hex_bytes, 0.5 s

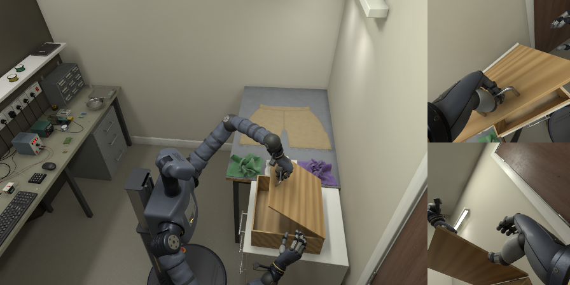R 264 1248 766, 34 -20 92, 54 -76 -37, 57, tips 15 11 124, 21 83 125, 4 83 125, -12 84 122, -28 86 109. L 241 1165 1021, -27 96 5, -94 -28 19, 0, tips 14 -45 123, 20 -51 125, 5 -49 124, -12 -47 122, -29 -54 110. Base. Camera 1517, -4 67 74, 100 7 0

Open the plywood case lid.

8037FC80280080080066C8008008008008008008008008008008008008008008007EE7D479D7CF80A7F2FFF800800800800800800800800800800800800800800800800800800
